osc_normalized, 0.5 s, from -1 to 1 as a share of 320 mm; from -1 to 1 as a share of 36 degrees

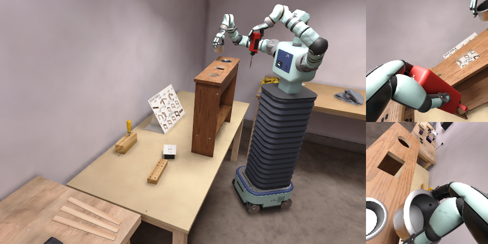R 486 -234 1387, -1 0 -100, 85 53 -1, 80, tips 13 -10 103, 18 88 104, 3 78 106. L 409 166 1499, 5 -8 -100, -92 38 -7, 32, tips 30 -16 104, 16 -63 105, 3 -58 104. Base. Camera 1181 1632 1787, -20 -86 -47, -98 21 4

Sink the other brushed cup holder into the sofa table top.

[0.001, 0.002, 0.000, 0.000, 0.000, 0.000, -0.61, 0.000, 0.000, 0.000, 0.000, 0.000, 0.000, 0.000, 0.000, 0.000, 0.001, 0.002, -0.001, 0.000, 0.000, 0.000, 0.58, 0.000, 0.000, 0.000, 0.000, 0.000, 0.000, 0.000, 0.000, 0.000, 0.134, 0.392, -0.180]
